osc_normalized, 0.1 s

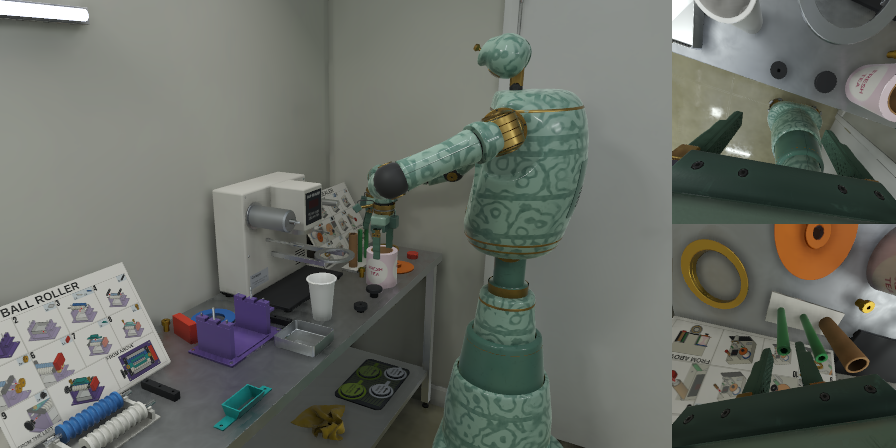R 591 -258 913, 21 9 -97, -41 91 0, 32. L 370 168 973, 0 0 -100, 0 -100 0, 110. Base. Camera -138 1666 1520, 39 -88 -28, -91 -41 -1

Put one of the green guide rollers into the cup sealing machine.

[0.000, 0.002, -0.014, 0.000, 0.000, 0.000, 0.48, 0.000, 0.000, 0.000, 0.000, 0.000, 0.000, -1.00, 0.000, 0.000, 0.000]
